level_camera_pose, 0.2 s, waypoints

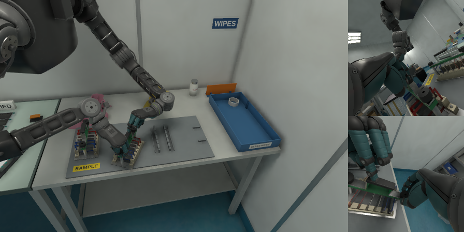R -193 670 575, 0 100 2, 88 1 -48, 19, tips 15 30 124, 25 64 125, 5 63 125, -10 42 56. L -164 636 668, -49 70 -52, 49 71 51, 0, tips 21 -44 80, 17 -48 125, 6 -44 74, -10 -40 66. Base. Camera 1568, 3 63 77, 100 -5 0
R452667394500600502588501452019t500500500i500500500m500500500r500500500 L459659417451570448549571551000t500500500i500500500m500500500r500500500 B500500500

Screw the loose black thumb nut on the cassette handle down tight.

R452667394500600502583501445004t504530488i497486495m500487494 L459661417451571449549570551000i503514494m501500501
